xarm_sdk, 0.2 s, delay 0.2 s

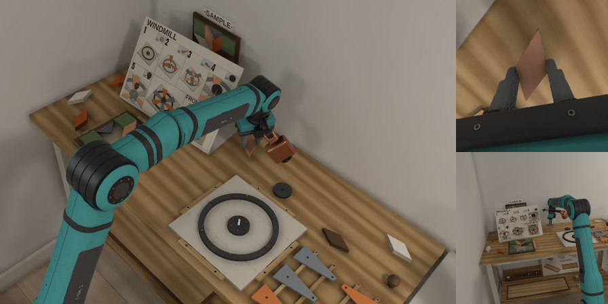R 858 197 66, 4 14 -99, 96 -27 0, 37. Camera 74 -638 1176, 45 54 -71, 81 -59 7
arm.set_servo_cartesian([857.8, 197.2, 66.5, -180.0, -8.3, 74.4])
arm.set_gripper_position(287)

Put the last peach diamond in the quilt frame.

arm.set_servo_cartesian([775.5, 176.4, 95.0, -180.1, -8.3, 101.1])
arm.set_gripper_position(240)
